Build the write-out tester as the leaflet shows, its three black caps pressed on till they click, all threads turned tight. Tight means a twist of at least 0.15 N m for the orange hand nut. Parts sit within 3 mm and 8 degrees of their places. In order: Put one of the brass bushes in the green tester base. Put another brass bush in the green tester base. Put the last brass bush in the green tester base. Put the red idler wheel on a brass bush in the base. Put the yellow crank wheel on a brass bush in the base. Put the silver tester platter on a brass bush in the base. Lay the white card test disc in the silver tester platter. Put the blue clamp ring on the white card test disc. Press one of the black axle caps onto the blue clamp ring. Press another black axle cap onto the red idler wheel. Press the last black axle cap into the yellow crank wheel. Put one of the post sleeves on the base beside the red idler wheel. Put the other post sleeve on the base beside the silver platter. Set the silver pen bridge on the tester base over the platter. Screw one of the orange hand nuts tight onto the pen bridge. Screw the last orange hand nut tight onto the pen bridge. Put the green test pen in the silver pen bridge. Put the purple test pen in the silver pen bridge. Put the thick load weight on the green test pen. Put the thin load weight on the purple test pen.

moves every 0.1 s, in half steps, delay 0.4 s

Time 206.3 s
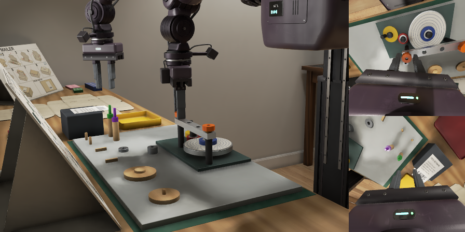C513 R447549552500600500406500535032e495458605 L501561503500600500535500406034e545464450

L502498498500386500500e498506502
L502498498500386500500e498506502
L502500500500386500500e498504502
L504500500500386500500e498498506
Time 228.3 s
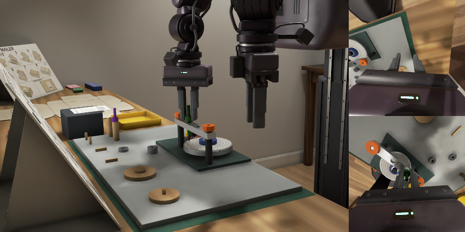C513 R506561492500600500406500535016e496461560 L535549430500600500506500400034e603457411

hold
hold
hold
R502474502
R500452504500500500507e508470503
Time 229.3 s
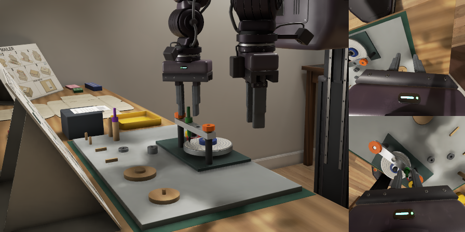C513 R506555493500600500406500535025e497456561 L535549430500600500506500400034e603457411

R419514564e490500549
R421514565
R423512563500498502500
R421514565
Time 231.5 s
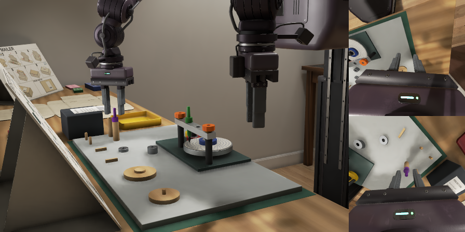C513 R455564532500600500406500534032e491463590 L535549430500600500506500400034e603457411

hold
R504510502
R504520502
R502520502
R502516502
R502508502
hold
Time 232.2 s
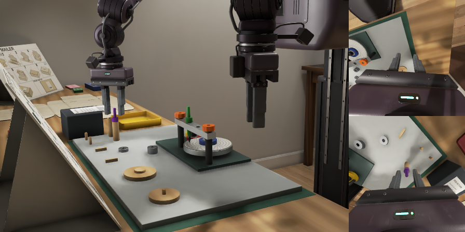C513 R455565532500600500406500534032e491463590 L535549430500600500506500400034e603457411

hold
R502500502500502500468
hold
hold
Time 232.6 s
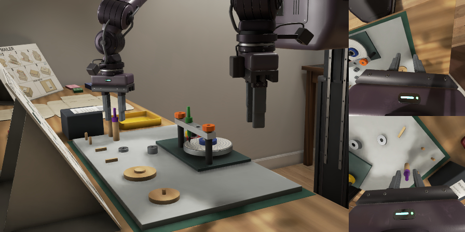C513 R455569532500600500406500534032e491465589 L535549430500600500506500400034e603457411

hold
hold
hold
hold
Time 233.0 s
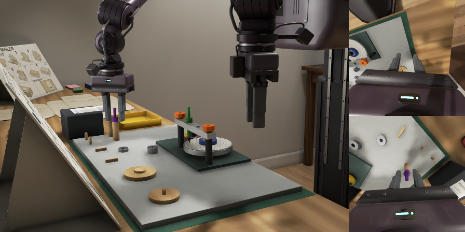C513 R455569532500600500406500535027e491465589 L535549430500600500506500400034e603457411

hold
R502474502
R502448500
R504428498
R510420495
R530438476e507470488
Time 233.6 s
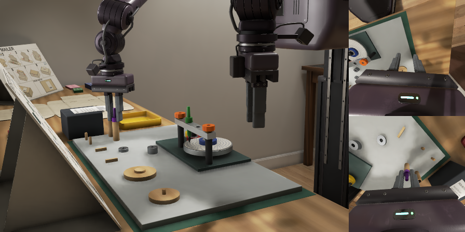C513 R455569532500600500406500535016e491465589 L535549430500600500506500400034e603457411

R551464456e504478472
R568480443
R577484433
R579486433
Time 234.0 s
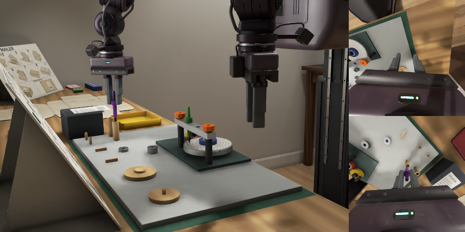C513 R457553531500600500406500535016e493457591 L535549430500600500506500400034e603457410

R577486433
R577486433e508492442
R579486433e515482437
R579484433e521476433
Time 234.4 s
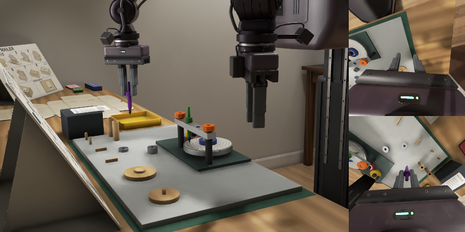C513 R472549517500600500406500535016e493455583 L535549430500600500506500400034e603457411

R577484435e523482431
R577486435
R575486435
R566494445
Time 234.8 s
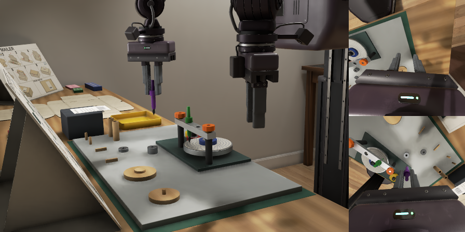C513 R489546501500600500406500535016e496451570 L535549430500600500506500400034e603457411

R553502458
R532516476
R513526493
R502518500
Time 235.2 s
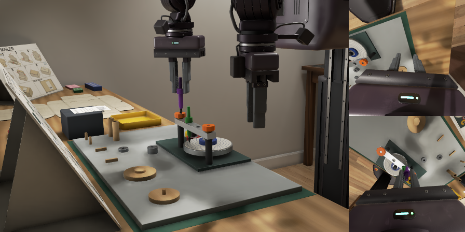C513 R504543488500600500406499535016e500451559 L535549430500600500506500400034e603457411

hold
hold
hold
hold
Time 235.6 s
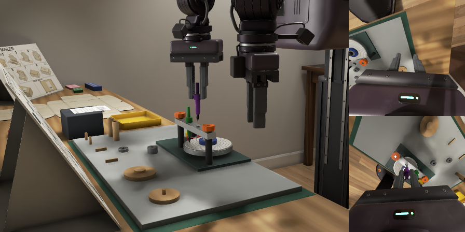C513 R511547481500600500406500535016e502454551 L535549430500600500506500400034e603457411

hold
hold
hold
hold
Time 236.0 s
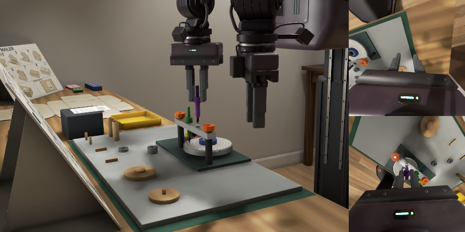C513 R511547481500600500406500535016e502454551 L535549430500600500506500400034e603457411

R502498504
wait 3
R502500504502500498500
R502504504504500496500
R502508502
R502508502
R500508504
R500510504
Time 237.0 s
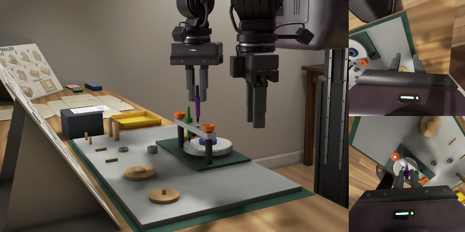C513 R511547481501600501406500535016e502454550 L535549430500600500506500400034e603457411

R502510504
R502510502e505502490
R502508502
hold
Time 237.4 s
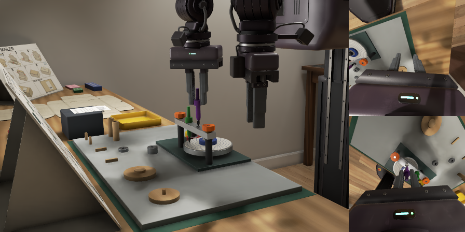C513 R511549481501600502406501535016e502455550 L535549430500600500506500400034e603457411

hold
hold
R500522502
R502542502
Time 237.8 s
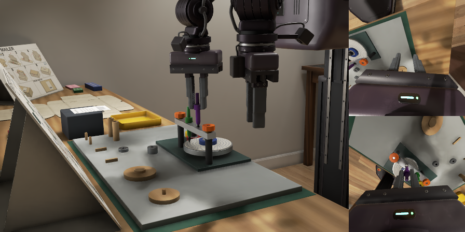C513 R511552481501600502406501535016e502456549 L535549430500600500506500400034e603457411

R502544502
R500538502500498500510
R502522504500498500509
hold
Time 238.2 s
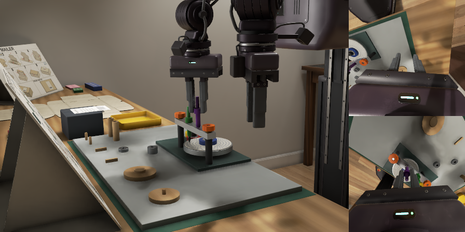C513 R511555481502600502406501535016e502457549 L535549430500600500506500400034e603457411

hold
hold
hold
R500498502
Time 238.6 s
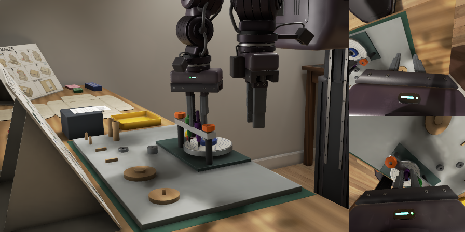C513 R511562481502600503406501534016e501462547 L535549430500600500506500400034e603457411

hold
hold
R502476502
R500452504500502500515
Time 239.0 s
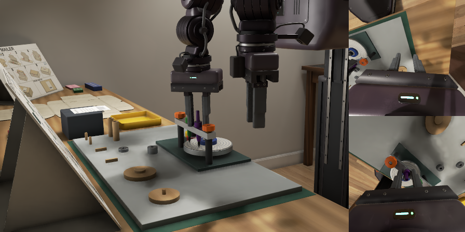C513 R511562481502600503406501534025e501462547 L535549430500600500506500400034e603457411

R495442508e503466512
R489444511498504500500e501466518
R466472526498512502500
R443506542500520502500
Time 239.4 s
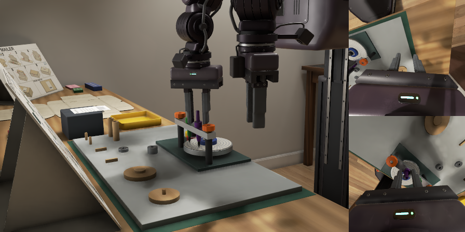C513 R511558481501600503406501535025e502461548 L535549430500600500506500400034e603457411

R432534547500524500500
R432552547498524500500
R437562546498522502500
R443566544500520502500e484534523
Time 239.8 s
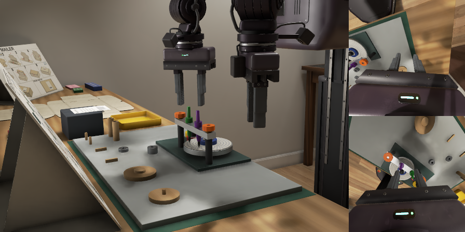C513 R506550485501600502409500541040e500455553 L535549430499600500506500400034e603457411

R449568540500518502500
R456566533498516502500
R472554520498510502500
R491538509
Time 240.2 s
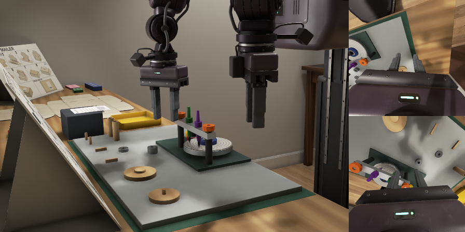C513 R489564496501600501419500558040e494463563 L535549430500600500506500400034e603457411

R500518504
R502504502500500500500
hold
R502498502
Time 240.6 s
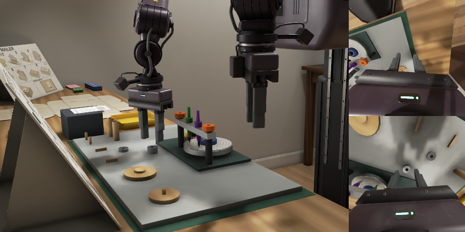C513 R482577501500600500424500564040e492471565 L535549430500600500506500400034e603457411

hold
hold
R502510502
R502520502
R502522502
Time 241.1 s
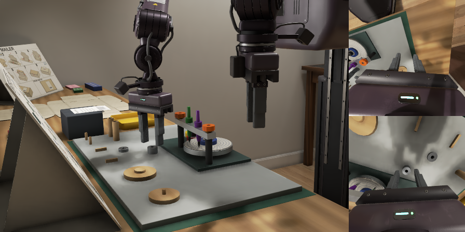C513 R483577501500600500424500564040e492471565 L535549430500600500506500400034e603457411

R502518502
R502510502
hold
hold
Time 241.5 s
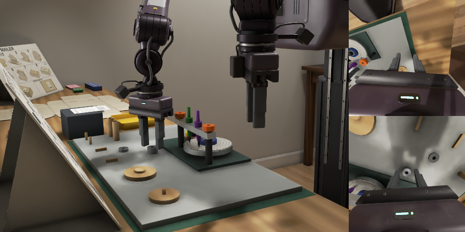C513 R483581501500600500423500564040e492474564 L535549430500600500506500400034e603457411

R502498502500500500473
hold
hold
hold
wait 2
